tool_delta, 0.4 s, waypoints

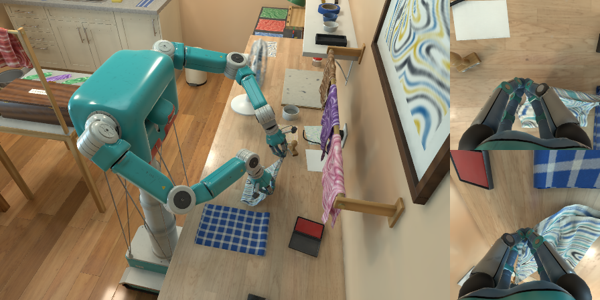R 176 1016 831, 46 89 4, -46 20 86, 3, tips 0 -5 126, 6 0 127, 0 11 123, -9 0 124. L 249 982 1011, 43 89 -17, 48 -38 -79, 0, tips 0 5 125, 6 0 124, 0 -8 125, -5 0 122. Base. Camera 2011, 0 69 73, 100 1 0

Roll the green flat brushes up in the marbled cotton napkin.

R493493518504493501497t500518489i476500485m500482489r520500487 L508504521495505500500t500483489i480500486m500521486r516500489 B500500500
